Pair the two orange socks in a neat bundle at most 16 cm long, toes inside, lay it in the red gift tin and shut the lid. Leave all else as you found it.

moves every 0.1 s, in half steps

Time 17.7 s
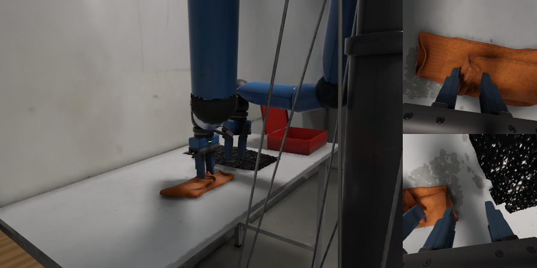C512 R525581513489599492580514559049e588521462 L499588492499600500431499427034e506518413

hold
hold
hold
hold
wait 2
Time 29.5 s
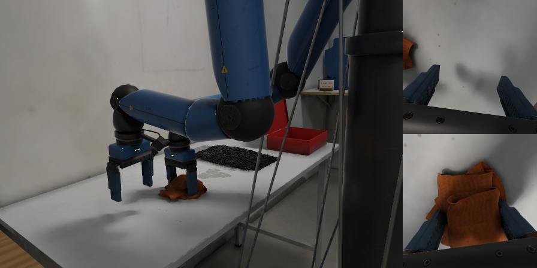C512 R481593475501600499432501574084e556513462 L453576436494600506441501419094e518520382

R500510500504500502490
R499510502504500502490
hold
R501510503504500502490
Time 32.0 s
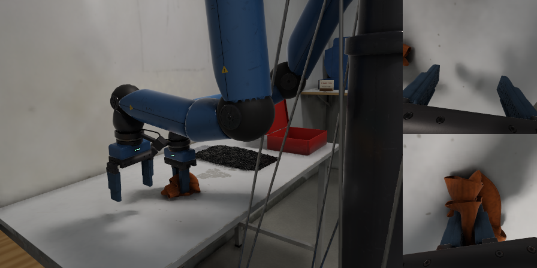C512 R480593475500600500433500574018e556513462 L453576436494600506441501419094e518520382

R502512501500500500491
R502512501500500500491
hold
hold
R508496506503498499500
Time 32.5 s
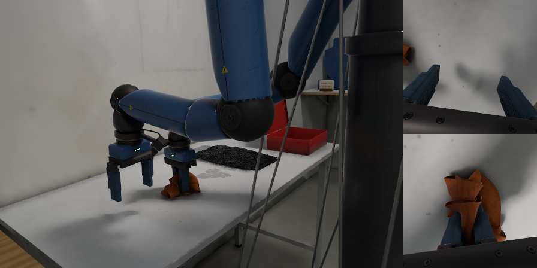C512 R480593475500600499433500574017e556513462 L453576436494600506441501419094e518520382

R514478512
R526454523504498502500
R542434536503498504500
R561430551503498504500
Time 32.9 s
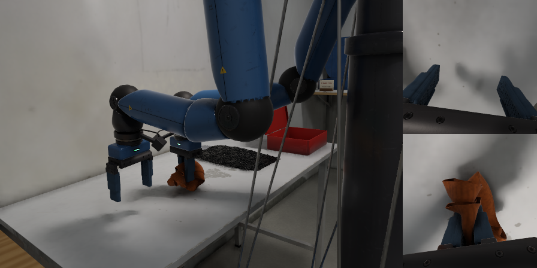C512 R486584480498600501432498573016e565516462 L452576436495600506441501419094e518520382

R574436564504496505500
R583448574505496503500
R589458579504498502500
R593468581504498502500
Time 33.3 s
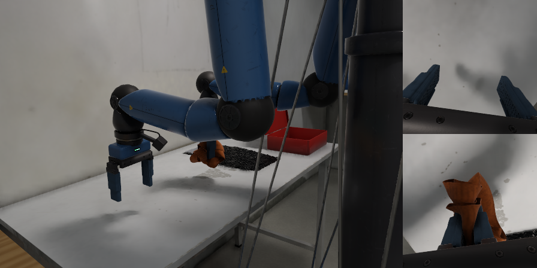C512 R504572496495600504431494572016e580520462 L453576436494600506441501419094e518520382

R595476582504496502500
R595482585504496500500
R595484585504498500500
R595486585504498502500
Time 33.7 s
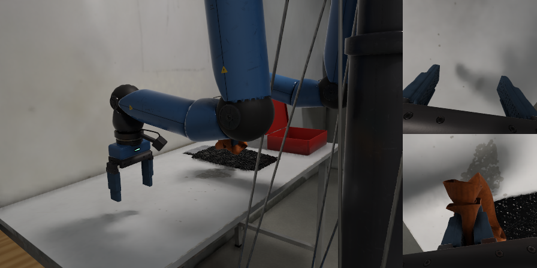C512 R525567514493600506429491570016e589521460 L453576436494600506441501419094e518520382

R598490584504496502500
R597492586
R597492586503498499500
R597492586503496499500
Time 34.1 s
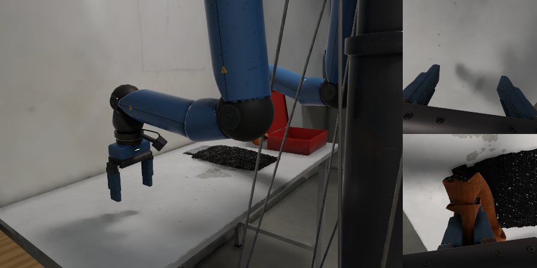C512 R546565533491599507428489568016e591521461 L453576436494600506441501419094e518520382

R597496586504496500500
R594498584
R590498582503498499500
R586498582501496498500
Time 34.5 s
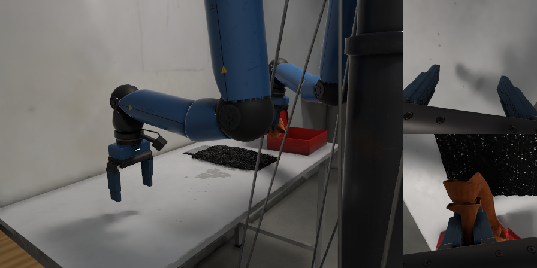C512 R567565551490599508427487567016e590520470 L453576436494600506441501419094e518520382

R580498579
R577500577501498498500
R574500578501498498500
R574500578499496497500
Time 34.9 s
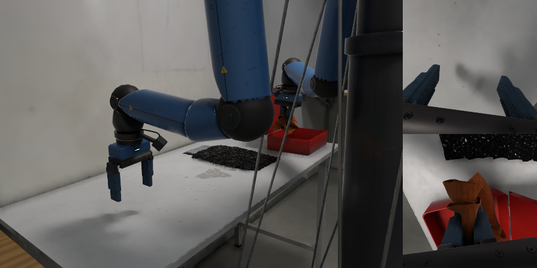C512 R584565569490599508425488565016e593516485 L453576436494600506441501419094e518520382

R573500575
R567500570501498498500
R559500563501498498500
R544500546501498498500
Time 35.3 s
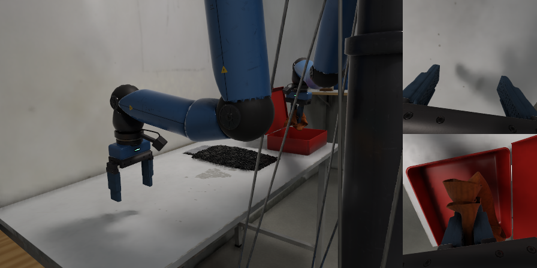C512 R599566584491599507424489564016e597509501 L453576436494600506441501419094e518520382

R526498527
R512498511
hold
R500498500
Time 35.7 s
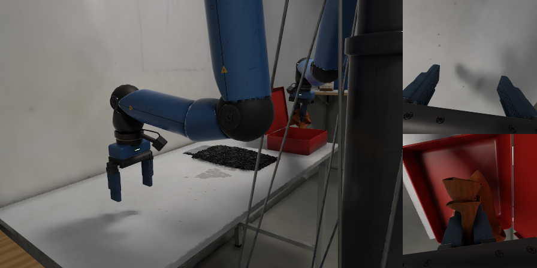C512 R603566588492599507424489564016e599507504 L453576436494600506441501419094e518520382

hold
R500500500
hold
hold
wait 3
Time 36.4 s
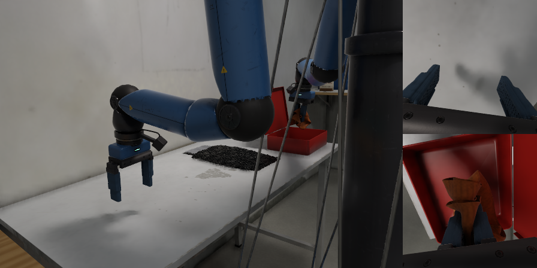C512 R602566588492599507424489564016e599507504 L453576436494600506441501419094e518520382

hold
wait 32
R500516500499498497500
R501536498496500495500
R501556498495500493500
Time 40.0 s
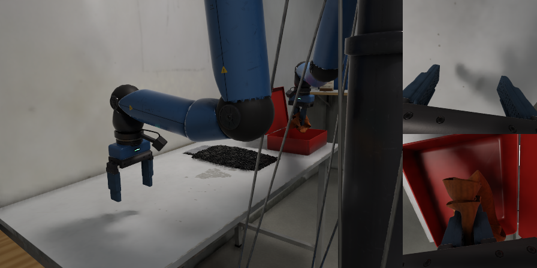C512 R603571588494600505424492564016e599506505 L453576436494600506441501419094e518520382

R504570497494500490500
R504572497493500492500
R501566498495500493500
R500552500
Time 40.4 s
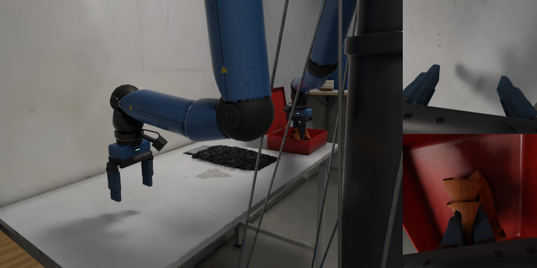C512 R603587587500600500423500564016e598502511 L453576436494600506441501419094e518520382

R501538498
R501526498
R500518500500500500540
R501510498498500499540
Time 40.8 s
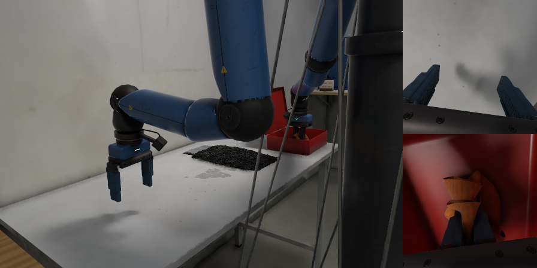C512 R603592588500600500423500564016e598499515 L453576436494600506441501419094e518520382

R499506497498500499540
R499506497500500500540
R501504498500500500540
R502504496500500500540
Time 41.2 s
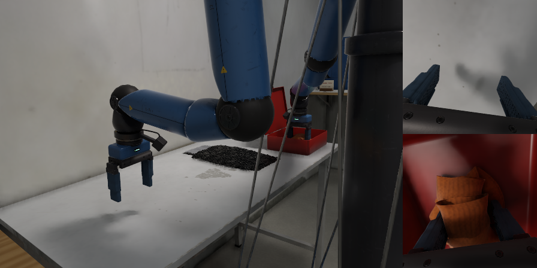C512 R603592588501600500423500564067e598498516 L453577436494600506441501419094e518520382

R501504498500500500527
hold
hold
hold
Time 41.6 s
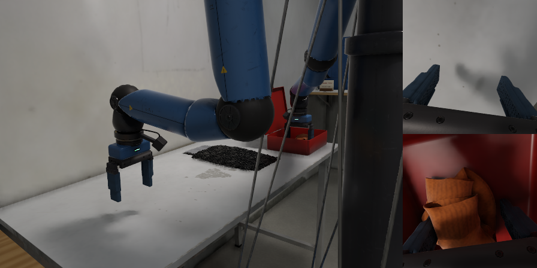C512 R603592588501600500424501564094e598498516 L453576436494600506441501419094e518520382

R501490498
R501472498502500501493
R502448501
R500426500503500499477
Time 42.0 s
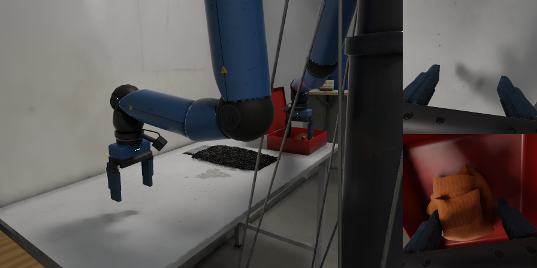C512 R603586588501600500424500564087e597502511 L453576436494600506441501419094e518520382

R496414503507498495500
R493408505509498491482
R490404506514500487500
R488402510519500485491
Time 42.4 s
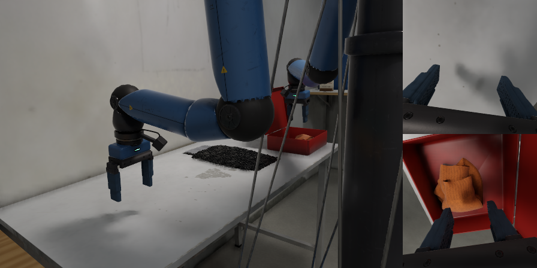C512 R601563589508599511423500564049e595508504 L453576436494600506441501419094e518520382

R485400510518500487500
R484400514516500488493
R482402517514502491500
R479402518513502493495
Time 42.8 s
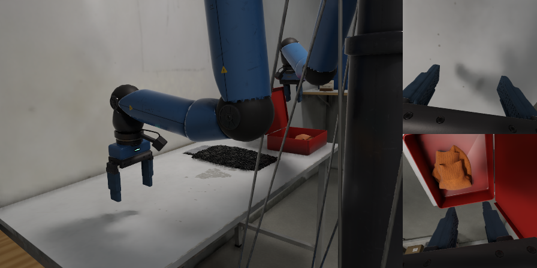C512 R598541592516596523423498564036e592508502 L453576436494600506441501419094e518520382

R478402520510500494500
R474408523509500496500
R465428531509500496500
R453452541
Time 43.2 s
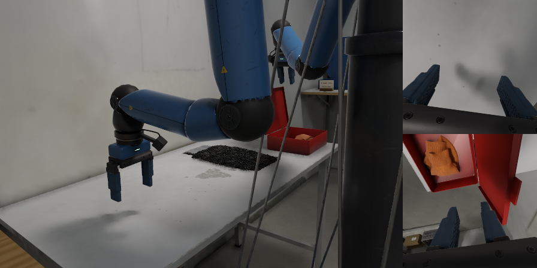C512 R592524597519594529423496564036e588504508 L453576436494600506441501419094e518520382

R442476553501500498500
R437494559
R448502547
R466500530502500501500
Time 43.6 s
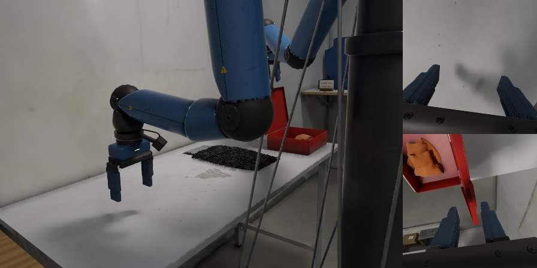C512 R579521609520594529423497564036e582495518 L453576436494600506441501419094e518520382

R484500512
R496498503
hold
hold
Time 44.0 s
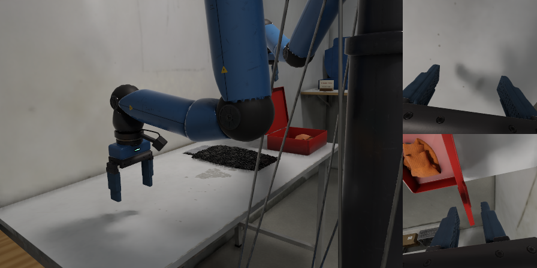C512 R578521610520593530423496564036e581494519 L453576436494600506441501419094e518520382

R500510500
R501520498
R502530496
R506532494
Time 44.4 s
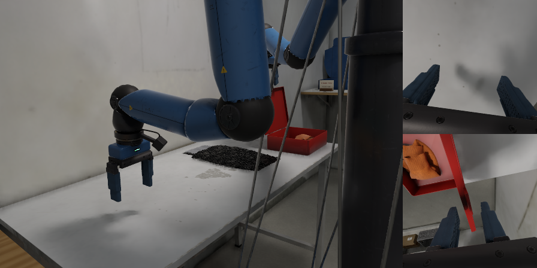C512 R578526610520593530423496564036e581495518 L453576436494600506441501419094e518520382

R517524484499500502500
R530514473497500505500
R542506463498500508500
R553504456499500511500
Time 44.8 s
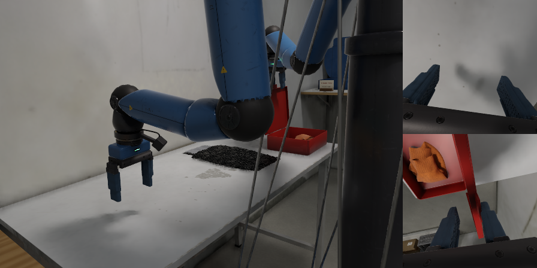C512 R585529603515595529423493564036e585500513 L453576436494600506441501419094e518520382

R559506450500500516500
R558512451503500520500
R555522452507498522500
R553528456511498526500
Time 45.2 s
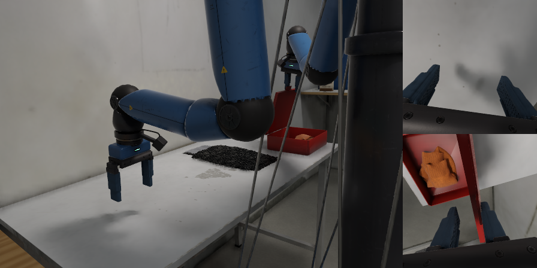C512 R598533592500594533425478562036e594509502 L453576436494600506441501419094e518520382

R550532457512498529500
R547536459514498530500
R543542462514496530500
R542546463514496530500
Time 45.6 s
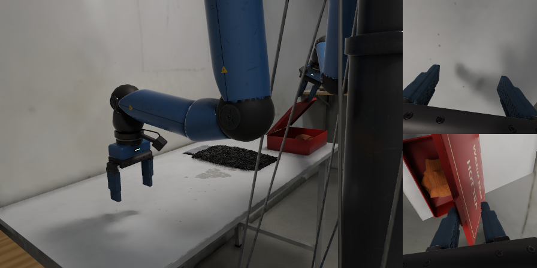C512 R608542583477588542431455557036e601515487 L453576436494600506441501419094e518520382

R538552466515496531500
R534556470516496529500
R530558473515496528500
R526558477515494528500
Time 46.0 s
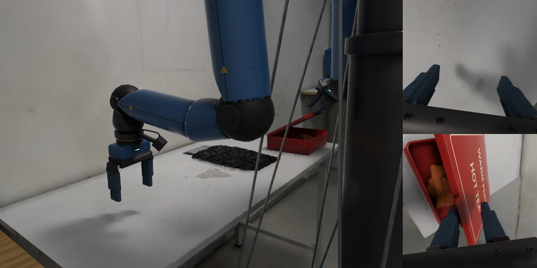C512 R616554577457575550442434548036e604518477 L453576436494600506441501419094e518520382

R521556482514494525500
R517554484513496523500
R513548489510496519500
R508540493508496515500
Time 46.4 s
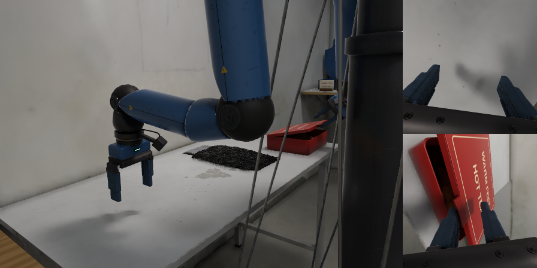C512 R619566574443561555453421540036e607518476 L453576436494600506441501419094e518520382

R505534496506496510500
R503528495503496506500
R502522496
R501518498499498502500
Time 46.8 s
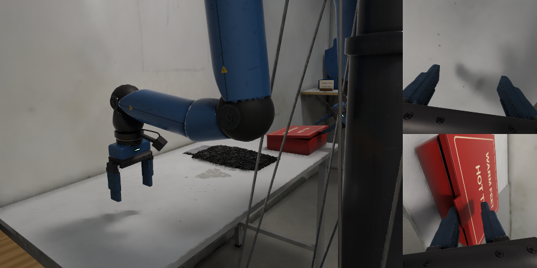C512 R620572573439557555456418537036e610517479 L453576436494600506441501419094e518520382

R500514500
R500512500
R500510500
R500508500
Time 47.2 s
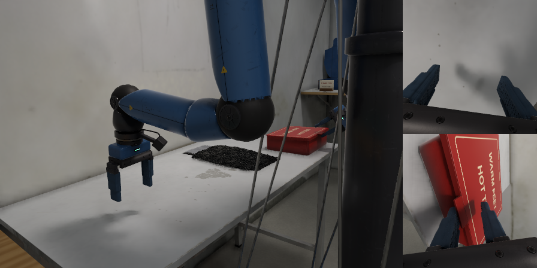C512 R620574573438557554456418537036e611516480 L453576436494600506441501419094e518520382

R500506500500498500500
R500506500
R501506498
R501504498497500501500
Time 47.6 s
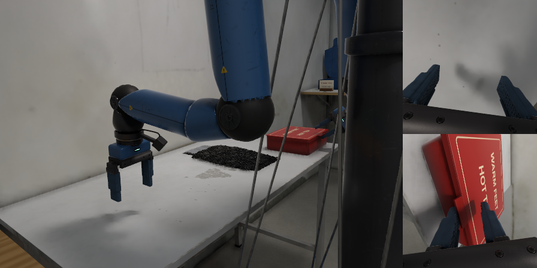C512 R620576573438557554456418537036e612516481 L453576436494600506441501419094e518520382

R500504500
R500504500
R500504500
R500504500
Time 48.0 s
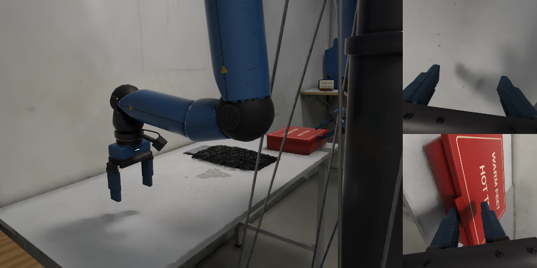C512 R620577573438557553456418537036e612515481 L453576436494600506441501419094e518520382

R498504499
R498504499
R500504500500498500500
hold
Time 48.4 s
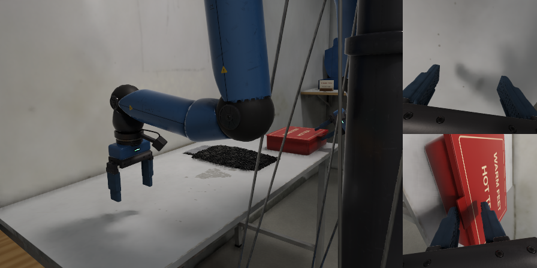C512 R620578573437557553456418537036e613515482 L453576436494600506441501419094e518520382

hold
R501500498
hold
hold
R506494494
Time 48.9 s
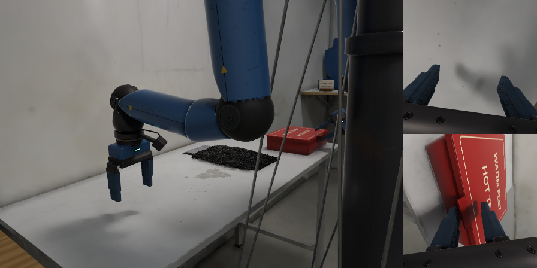C512 R620578573437557553456418537036e613515482 L453576436494600506441501419094e518520382

R513486489500500500524
R524474481
R529460475500500500540
R533444472500500500540
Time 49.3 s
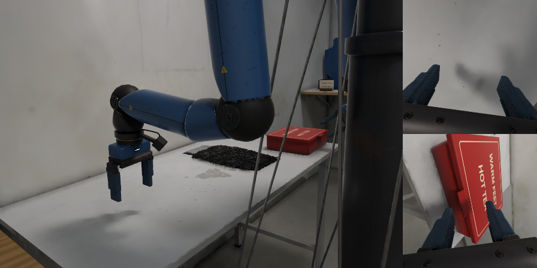C512 R626571568437558553456418537059e613516479 L453576436494600506441501419094e518520382

R532434474500500500540
R525442479500500500528
R517458484
R509478491
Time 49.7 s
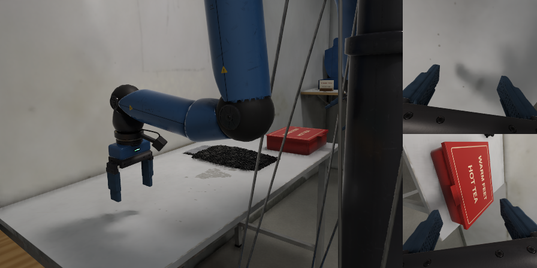C512 R631559564438558553456418537094e612517475 L453576436494600506441501419094e518520382

hold
hold
hold
hold
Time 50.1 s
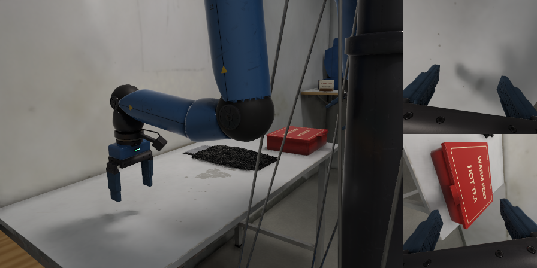C512 R631559564438558553456418537094e612517475 L453576436494600506441501419094e518520382

hold
hold
hold
hold
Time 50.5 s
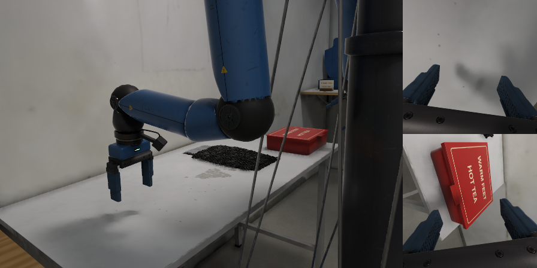C512 R631559564438558553456418537094e612517475 L453576436494600506441501419094e518520382

done
